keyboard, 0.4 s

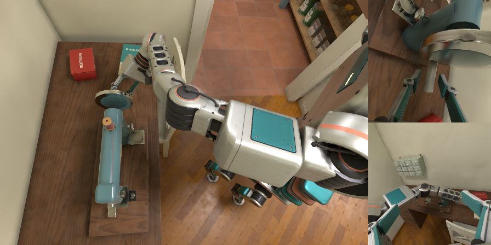R 310 243 477, -79 35 -50, -53 2 85, 144. L -194 764 420, -57 69 -45, -75 -66 -6, 46. Camera 918, 9 92 38, 99 -10 0

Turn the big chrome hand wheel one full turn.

L> d54 r42 w21
